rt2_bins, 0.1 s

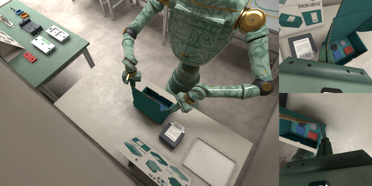R 492 -175 1003, 15 9 -98, 53 -85 0, 2. L 491 110 983, 57 -42 -71, -60 -80 0, 2. Base. Camera 882 246 1919, -36 -34 -87, -59 81 -8

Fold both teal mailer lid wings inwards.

0 127 131 128 128 128 114 255 126 125 128 129 127 142 255 128 128 128
